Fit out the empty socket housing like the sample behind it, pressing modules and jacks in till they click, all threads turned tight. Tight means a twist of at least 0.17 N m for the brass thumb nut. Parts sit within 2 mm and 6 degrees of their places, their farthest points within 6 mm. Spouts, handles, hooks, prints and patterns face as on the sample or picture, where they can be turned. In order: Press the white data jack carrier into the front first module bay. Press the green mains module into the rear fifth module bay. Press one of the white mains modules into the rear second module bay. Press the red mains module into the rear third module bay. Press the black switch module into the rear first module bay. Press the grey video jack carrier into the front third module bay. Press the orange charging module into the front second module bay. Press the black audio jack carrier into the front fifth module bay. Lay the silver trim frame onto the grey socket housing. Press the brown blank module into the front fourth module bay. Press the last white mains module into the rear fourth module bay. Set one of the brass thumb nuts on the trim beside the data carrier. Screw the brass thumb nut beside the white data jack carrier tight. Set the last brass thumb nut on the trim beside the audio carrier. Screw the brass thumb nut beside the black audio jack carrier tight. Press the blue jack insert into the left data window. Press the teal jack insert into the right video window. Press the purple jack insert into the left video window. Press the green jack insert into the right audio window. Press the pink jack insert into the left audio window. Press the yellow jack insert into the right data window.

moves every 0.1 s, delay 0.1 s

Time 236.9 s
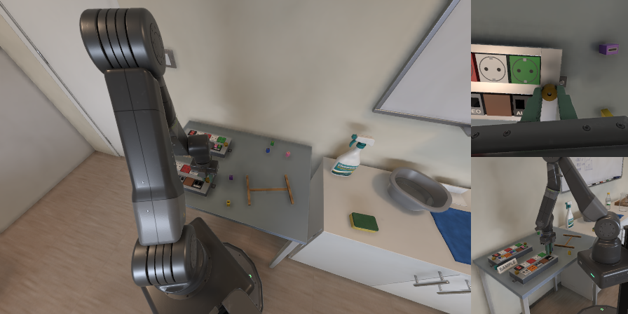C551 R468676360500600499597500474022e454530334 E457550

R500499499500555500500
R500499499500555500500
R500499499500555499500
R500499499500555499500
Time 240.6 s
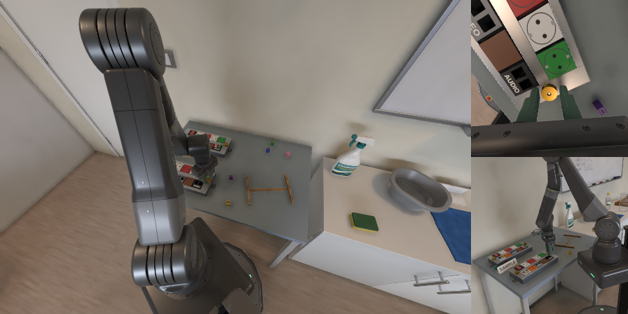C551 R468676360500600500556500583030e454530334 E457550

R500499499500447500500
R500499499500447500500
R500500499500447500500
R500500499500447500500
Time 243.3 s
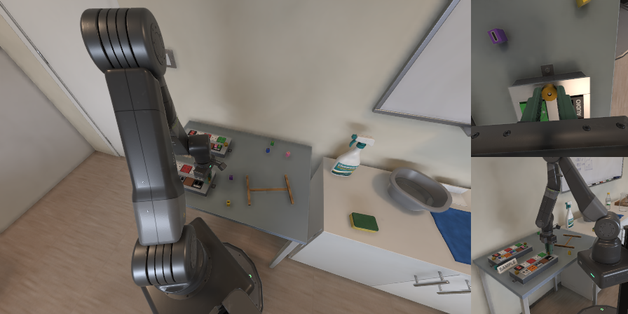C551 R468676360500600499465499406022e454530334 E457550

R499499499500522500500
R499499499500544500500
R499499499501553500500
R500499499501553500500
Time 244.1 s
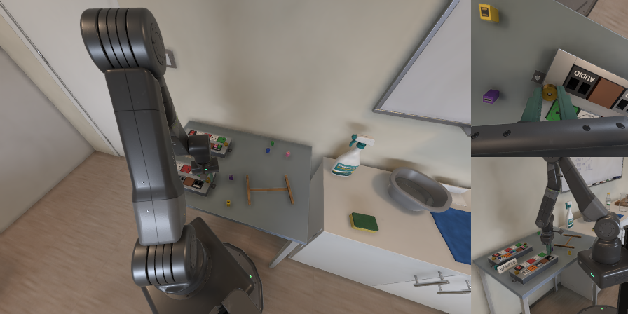C551 R468676360500600500400500490022e454530334 E457550

R500499499500553500500
R500499499500553500500
R500499499500554500500
R500499499500553500500
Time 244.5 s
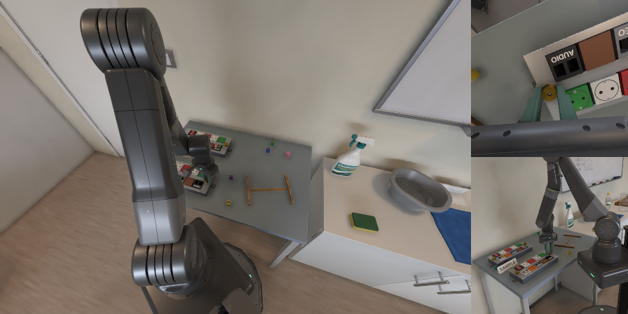C551 R468676360499600500431500572022e454530334 E457550

R500499499500553500500
R500499499500553500500
R500499499500553500500
R500499499500553500500
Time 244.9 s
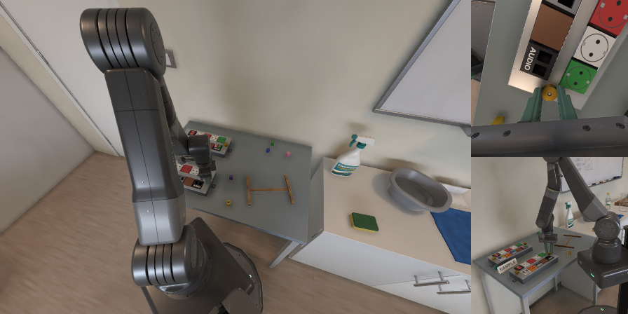C551 R468676360500600500503500600022e454530334 E457550

R500499499500554500500
R500499499500498500500
hold
hold
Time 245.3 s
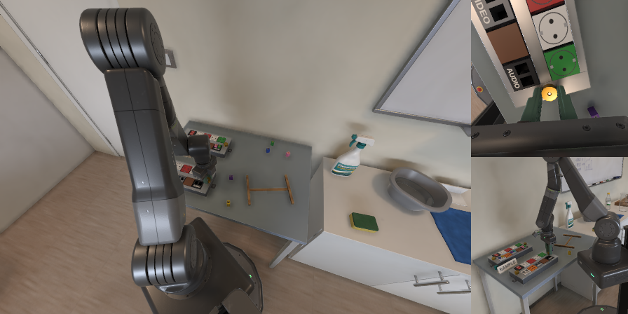C551 R468676360500600500540500592022e454530334 E457550

hold
hold
R500499499500502500500
R500499499500506500500
R500499499500506500500
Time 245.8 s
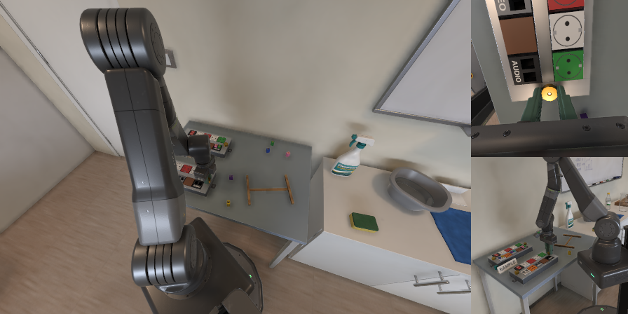C551 R468676360500600500532500595022e454530334 E457550

hold
hold
R500499499500502500510
R500499499500502500509
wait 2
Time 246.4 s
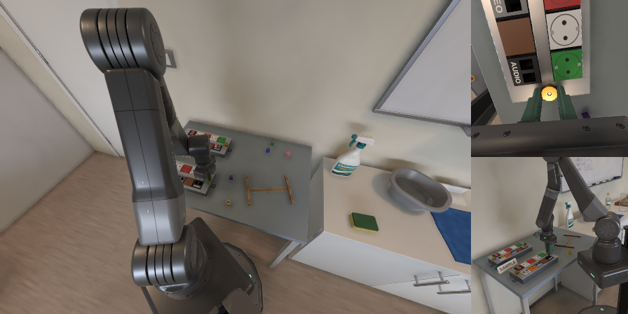C551 R468676360500600500535500594022e454530334 E457550

hold
hold
hold
hold
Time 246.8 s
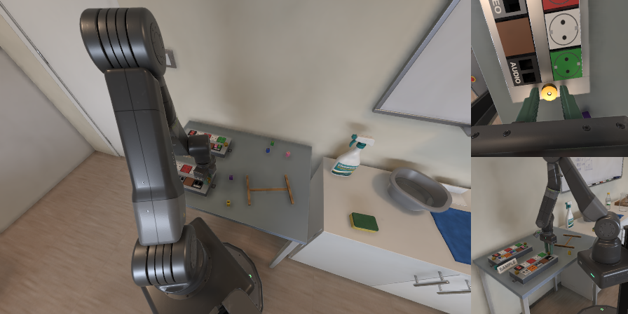C551 R468676360500600500537500593031e454530334 E457550

R499494499
R500489499
R505488502500503499500
R511491507500507499500
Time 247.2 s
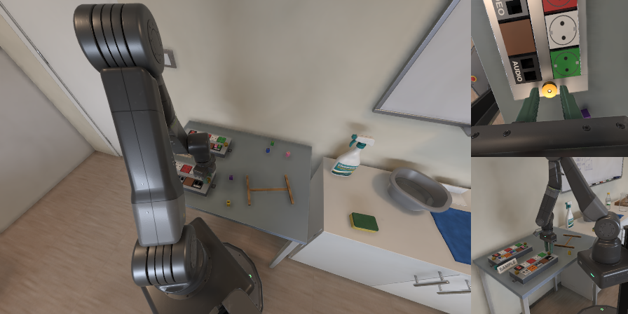C551 R468673360500600500537500593031e455528332 E457550

R520495514500510500500
R529498520501513500500
R537500526500515500500
R542500529500515500500
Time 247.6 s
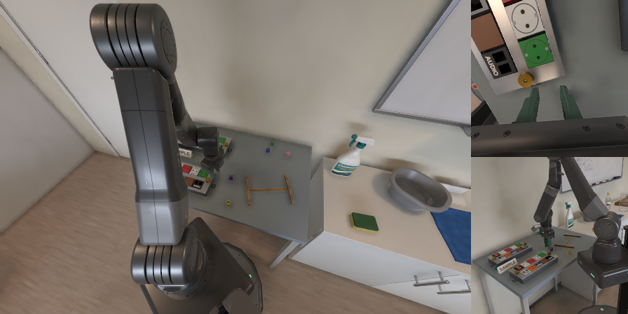C551 R478672367500600500552500585031e460528332 E457550

R545500530500514500500
R545499529500514500500
R544499530500514499500
R543499530501515499500
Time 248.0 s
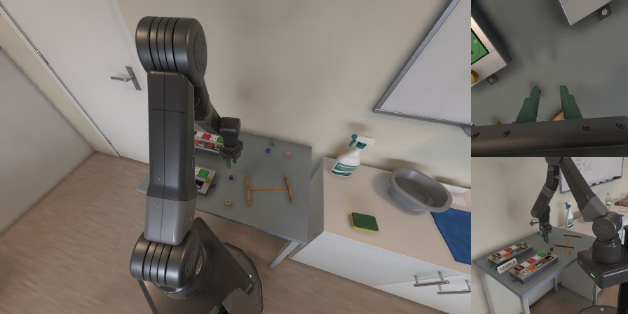C551 R498672380499600500570501572031e472533338 E457550

R543500530501515499500
R544500530500514499500
R544499530500514500500
R544499530501514500500
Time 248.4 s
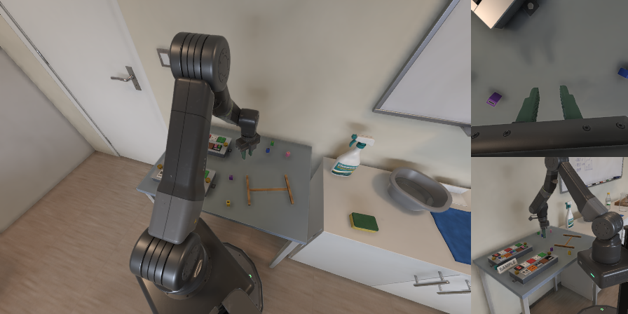C551 R517672394500600500584500555031e483541344 E457550

R544501530501515499500
R543503530500515499500
R539509527500514500500
R533514523501513500500
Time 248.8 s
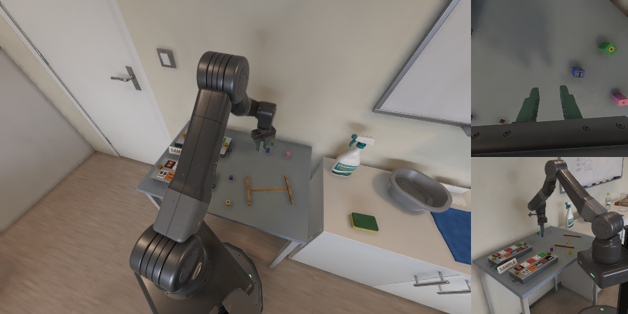C551 R536673407500600500594500535031e493551350 E457550

R523513516501511499500
R514509509500508499500
R506504504500505499500
hold
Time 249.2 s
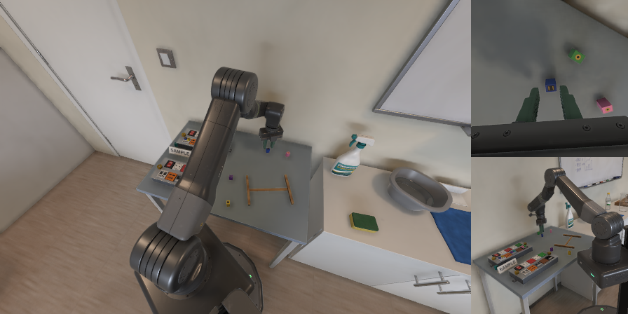C551 R545679414500600499598500520031e500563356 E457550

R499499499501500500500
R499499499
hold
hold
hold
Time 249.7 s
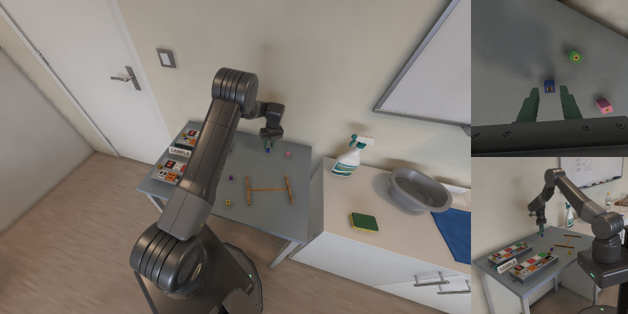C551 R545678414500600500598500520031e500563356 E457550

hold
R499499500
hold
R499499499
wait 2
R500503499500498500500
R500507499500497500500
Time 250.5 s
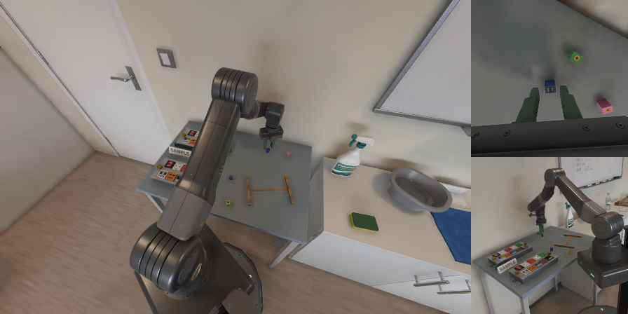C551 R545678414500600500598500520031e500563356 E457550

R500509499500498500500
R500507499
hold
hold
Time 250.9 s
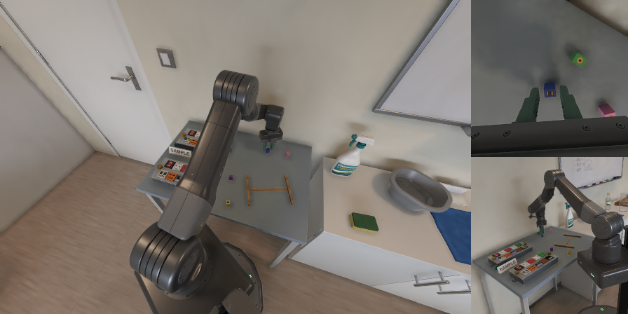C551 R545682414500600500597500523031e500565357 E457550

hold
R500500499500500500477
hold
hold
hold
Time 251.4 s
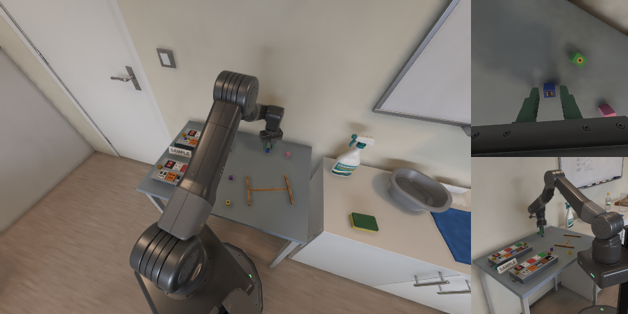C551 R545682414500600500597500523031e500565357 E457550

hold
hold
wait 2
R494494498500498500500
R487486495500496500500
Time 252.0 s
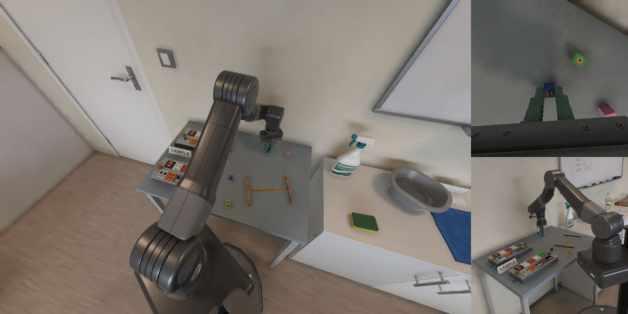C551 R545682414500600500597500523016e500565357 E457550

R477474492500493501500
R468466489499491501500
R459468486499490501500
R454476485499490501500
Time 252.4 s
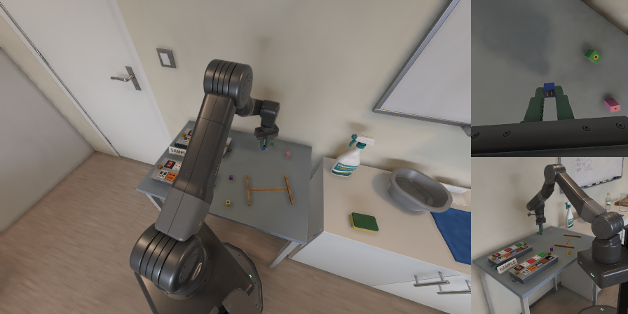C551 R536673411500600500595500532016e494555353 E457550

R452486484500491502500
R452494484500491502500
R452498484499490502500
R452499485499490501500
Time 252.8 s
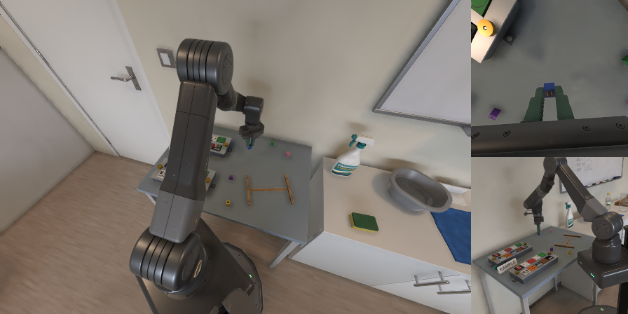C551 R516666404498600499589502545016e483543347 E457550

R452499485500490501500
R452499484500491502500
R452499484500491502500
R452500484500490502500
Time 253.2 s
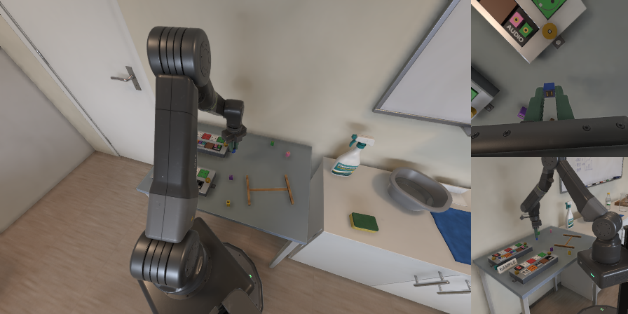C551 R495666398496600498581504558016e472537343 E457550

R452499484500490502500
R453499484500490501500
R453499484500491501500
R452499484500491502500
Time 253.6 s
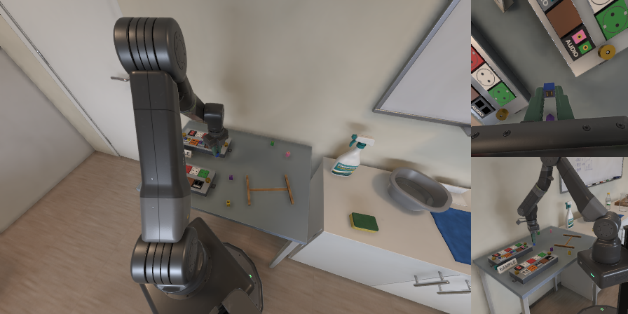C551 R474666391495600497571505570016e461533339 E457550

R452499484500490502500
R452500484500490502500
R452499484500491502500
R453499484500491502500
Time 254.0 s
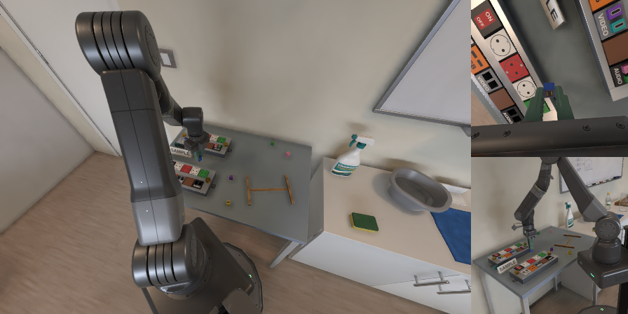C551 R453666385493600497560507579016e450531335 E457550

R453499484500490502500
R452499484500490502500
R452499484501490502500
R453500484501490502500
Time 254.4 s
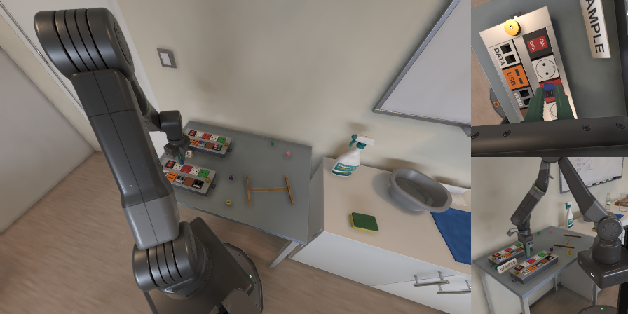C551 R433666378492600496548508587016e439529330 E457550

R458504485500491502500
R464509487500491502500
R475511491500493502500
R485509495500495502500
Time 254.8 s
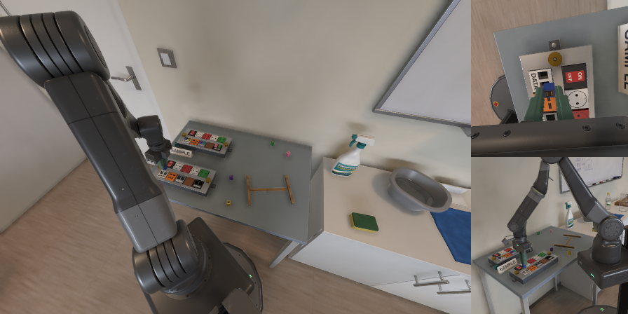C551 R414668372490599495535508593016e429530327 E457550

R493504497500497501500
hold
hold
hold
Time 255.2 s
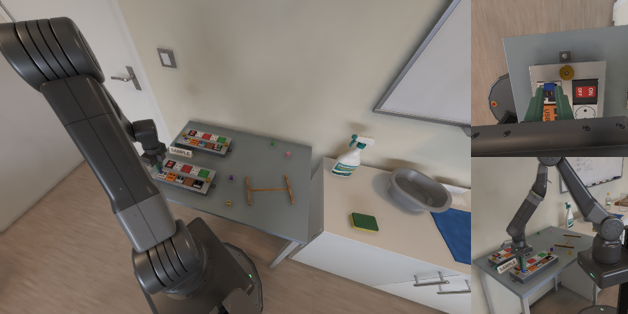C551 R410671371489599494530509595016e426532328 E457550

hold
hold
R502499499
hold
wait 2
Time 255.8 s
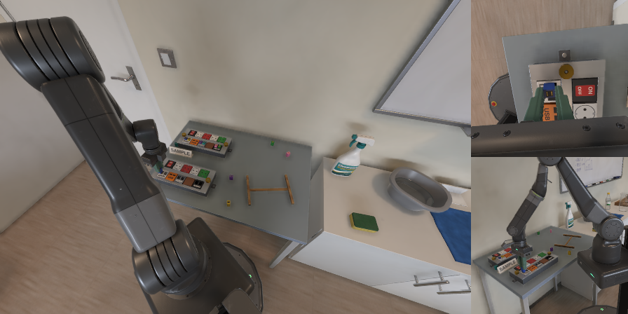C551 R410670371489599494530509595016e426532328 E457550

R500502500
R501504500
R502503500
R503501500
R504501501
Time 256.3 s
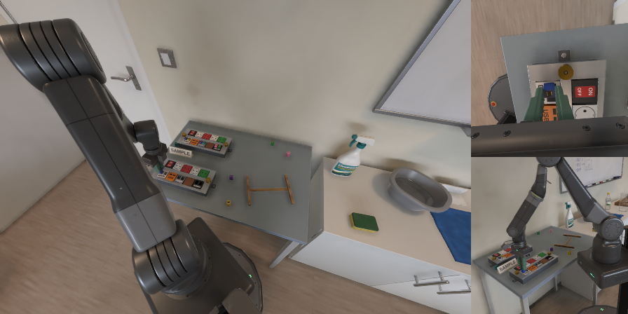C551 R411672371489599494530509595016e426533329 E457550

R504502501
R503503500501500498500
R500503500502500498500
R500503500502500498500
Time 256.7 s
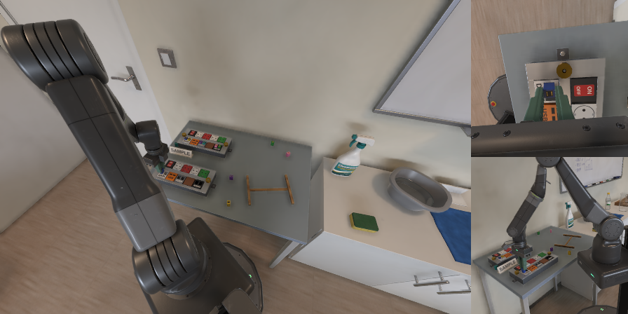C551 R412672371490599494530509595016e426533330 E457550

hold
hold
R500504500503500495500
R499508499505500491500
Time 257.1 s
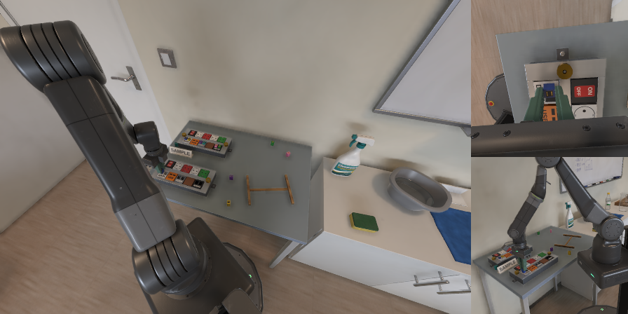C551 R411673371491599495530507595016e425534330 E457550

R498510499504500493500
R499508499
R500508499
R500509500
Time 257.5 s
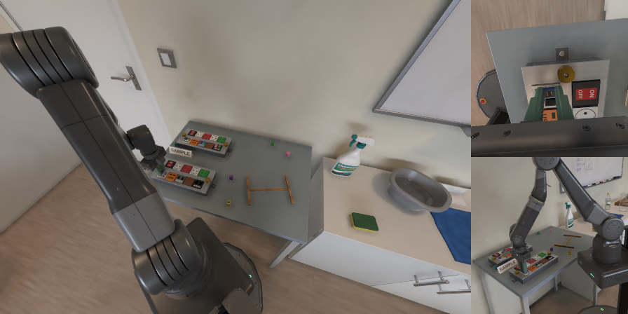C551 R411676371500600500530500595016e420536329 E457550

R500510500
hold
hold
R500504500
R500499500
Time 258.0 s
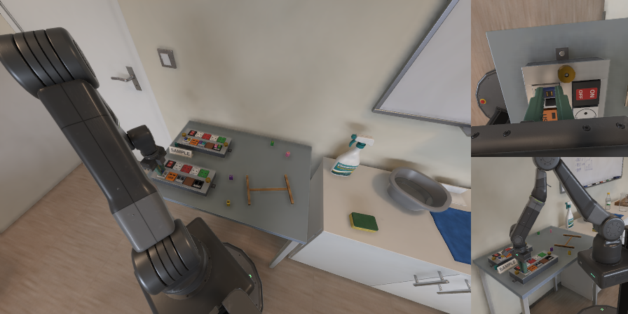C550 R411676371500600500530500595016e420536330 E457550

R500498500
hold
hold
R500499500501500500511
hold
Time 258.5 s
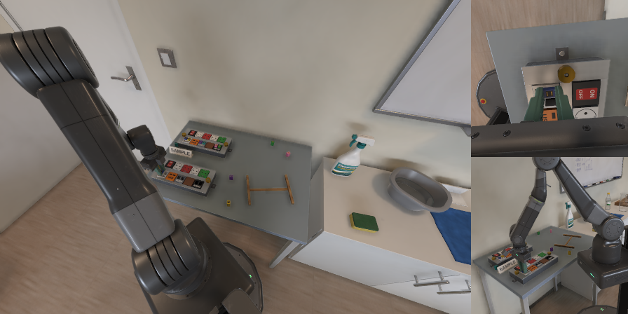C551 R411676371500600500530500595016e420536329 E457550

hold
hold
hold
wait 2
R500494499
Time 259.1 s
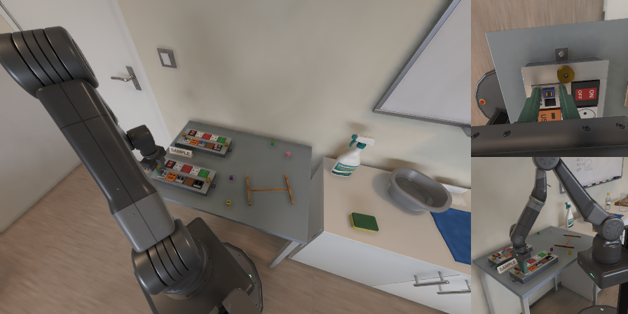C551 R411676371500600501530499595027e420536329 E457550

R500489500
R501488504500498500500
R501491511500496500500
R501496522500494500500
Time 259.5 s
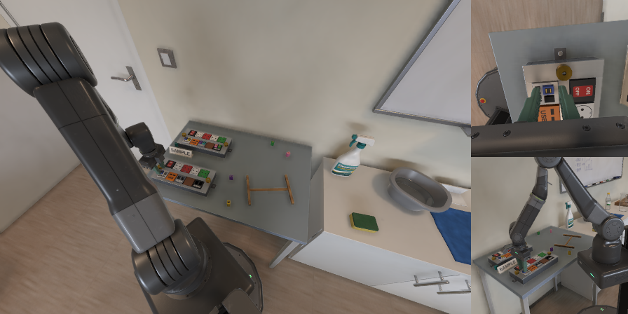C551 R411673372500600501529499596027e422534327 E457550

R502499532500493500496
R503500541500492500500
R503499547500491500500
R503499549500491500500
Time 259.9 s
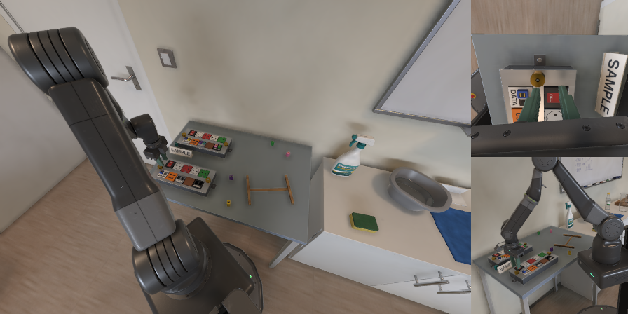C551 R411672385500600500519500598027e424537334 E457550

R503499549500492500500
R502500548501492500500
R502500547501492500500
R502503543501492500500
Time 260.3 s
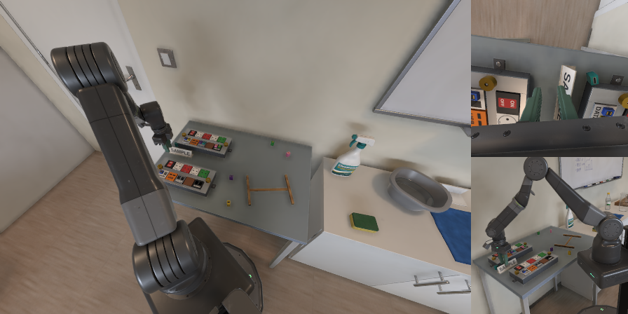C551 R412672407500600500507500600023e425546344 E457550

R502507537500492500500
R501509526500493500500
R501508515501495501500
R500504506
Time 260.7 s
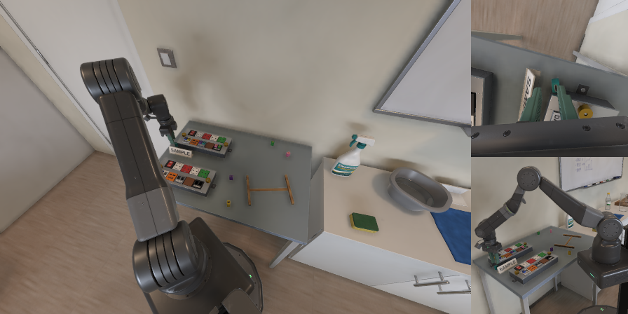C551 R413675423500600500495500600023e426557353 E457550

R500501501
hold
hold
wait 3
R499498498
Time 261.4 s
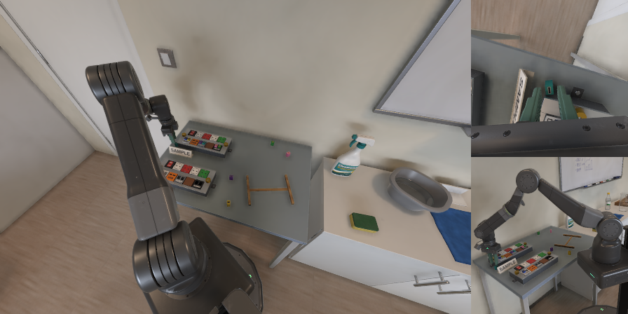C551 R413676425499600500493500600023e426558354 E457550

hold
hold
hold
R501503499500499499500
R501507499
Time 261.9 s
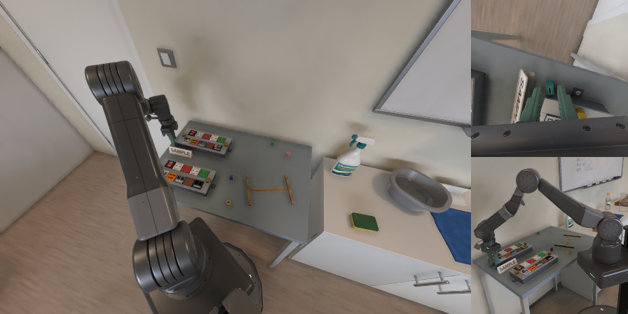C551 R413676425500600500493499600023e426558354 E457550

R500510499
R500510499
R500509499
R500507499
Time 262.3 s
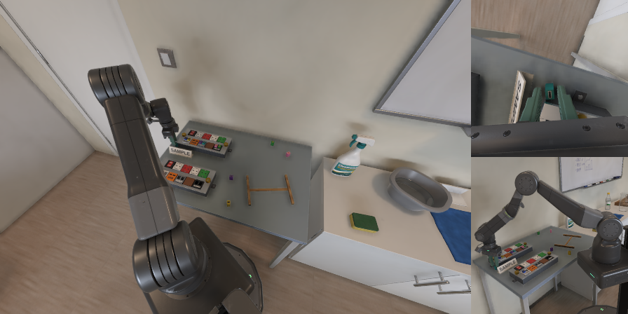C551 R413681425500600500492500600023e425561356 E457550

hold
hold
hold
R500500498500500500477
hold
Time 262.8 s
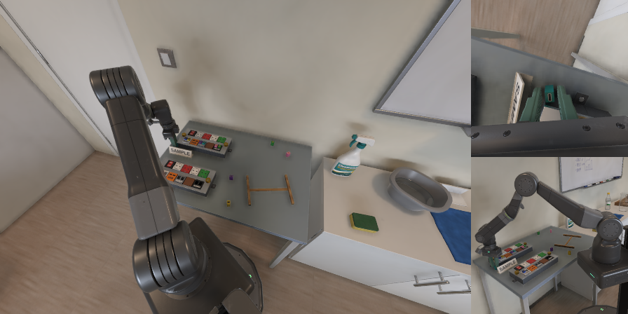C551 R413682425500600500492500600023e425562356 E457550

hold
hold
hold
hold
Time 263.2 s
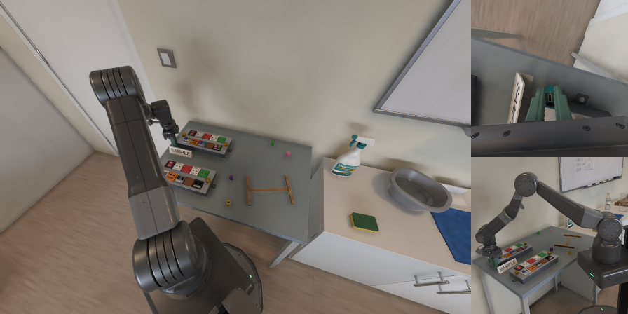C551 R413682425500600500492500600013e425562356 E457550

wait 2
R498497500
R496496501
R496492500
R497489499
R498486499
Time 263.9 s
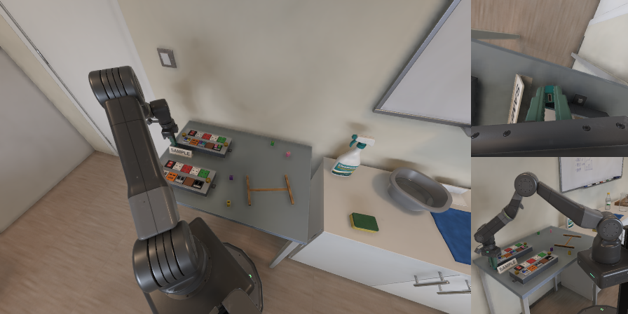C551 R412681425500600500492500600013e424561356 E457550

R499484500
R500478498500499500500
R502473495500497500500
R504477489499492500500
